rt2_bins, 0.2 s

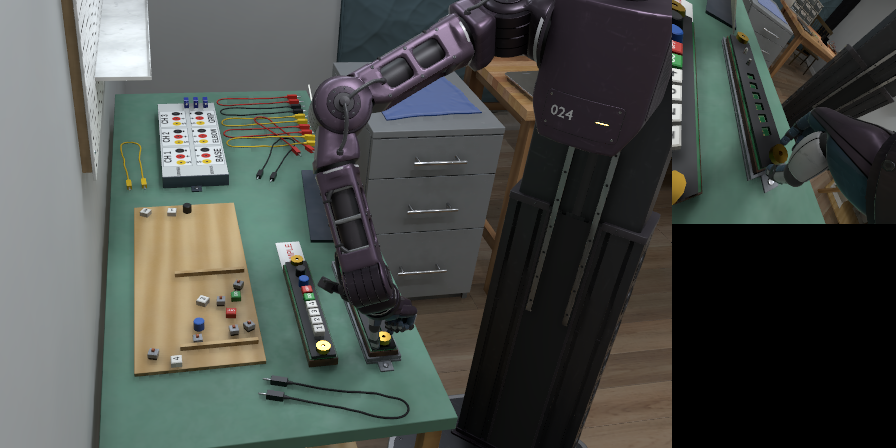R 325 -183 46, 0 1 -100, -100 5 0, 19, tips 13 17 104, 13 62 105, 6 37 62, -8 33 55, -18 33 51. Base. Camera 1223 225 896, -73 -42 -54, -54 84 7

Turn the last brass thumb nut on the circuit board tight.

0 128 128 128 127 127 123 214 127 132 128 128 125 128 128 128 128 128 128 128 128 128 128 128 128 128
